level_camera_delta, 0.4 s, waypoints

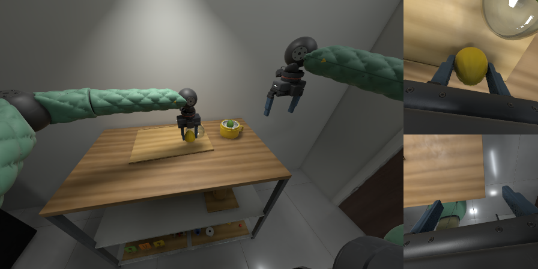R 323 240 517, 0 100 0, 97 0 26, 110. L -64 417 581, 0 100 -1, 96 0 26, 56. Camera 488, 0 57 82, 100 0 0

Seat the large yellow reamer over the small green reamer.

R500501501 L622447565500500500491
